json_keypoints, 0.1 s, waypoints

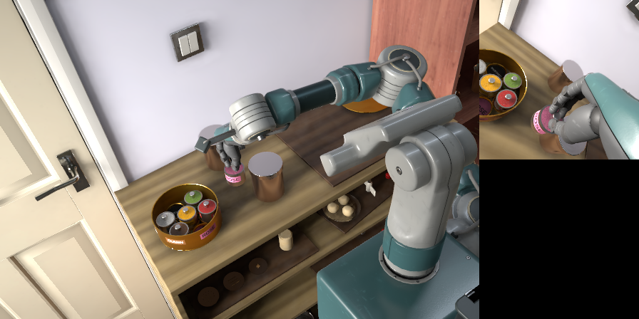R 519 42 181, 0 1 -100, 100 -1 0, 6, tips 15 37 124, 24 57 125, 7 59 126, -10 42 58, -22 41 53. Base. Camera -173 320 900, 67 -28 -69, -51 -85 -14
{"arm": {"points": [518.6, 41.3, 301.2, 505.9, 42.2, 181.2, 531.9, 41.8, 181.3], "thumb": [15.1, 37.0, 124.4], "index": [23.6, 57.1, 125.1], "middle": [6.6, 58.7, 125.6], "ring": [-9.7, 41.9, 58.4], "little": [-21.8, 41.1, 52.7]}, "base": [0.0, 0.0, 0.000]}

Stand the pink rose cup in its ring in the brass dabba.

{"arm": {"points": [520.6, 119.7, 291.1, 510.7, 120.1, 171.1, 530.7, 120.9, 171.1], "thumb": [15.4, 44.7, 121.8], "index": [23.2, 54.4, 124.2], "middle": [6.3, 53.7, 123.6], "ring": [-10.1, 41.6, 58.7], "little": [-21.6, 41.1, 52.7]}, "base": [0.2, -0.3, 0.000]}
